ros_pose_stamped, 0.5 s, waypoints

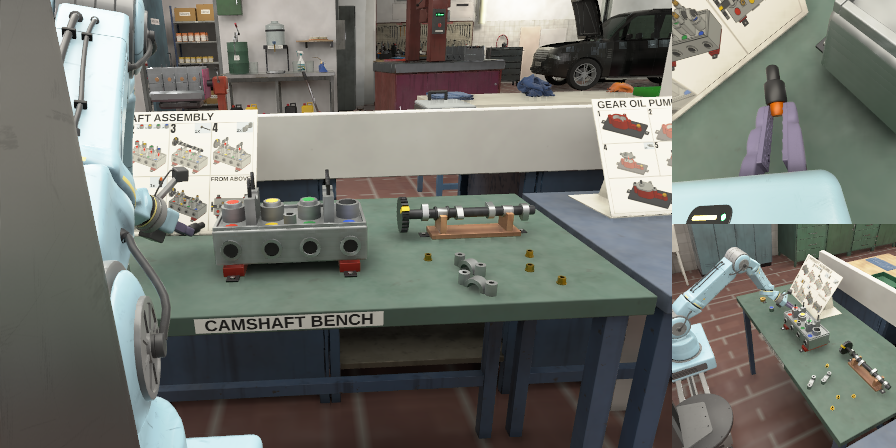R 724 91 56, 68 -42 -60, -53 -85 -1, 12. Base. Camera -208 -170 395, 94 -4 -34, -5 -100 -2
pose: {position: {x: 0.7244, y: 0.0909, z: 0.0560}, orientation: {x: 0.859, y: -0.250, z: 0.431, w: 0.118}}
gripper: {position: 0.0115}
base: {forward: 0.0000, left: 0.0000, turn_left: 0.000}

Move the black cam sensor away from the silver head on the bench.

pose: {position: {x: 0.7206, y: 0.1041, z: 0.0215}, orientation: {x: 0.852, y: -0.273, z: 0.428, w: 0.130}}
gripper: {position: 0.0005}
base: {forward: 0.0000, left: 0.0001, turn_left: 0.000}
